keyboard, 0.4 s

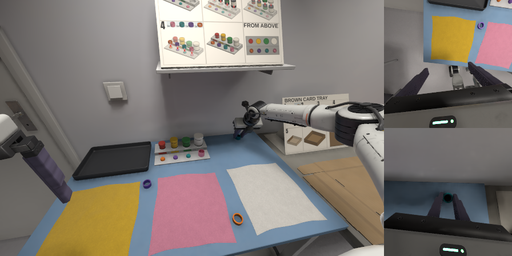R 273 465 662, -2 87 50, 100 0 4, 31. L -310 250 129, 0 100 0, 91 0 42, 128. Base. Head -25 32. Camera 490, 0 53 85, 100 0 0

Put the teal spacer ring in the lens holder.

R> a4 r26 s5 x31
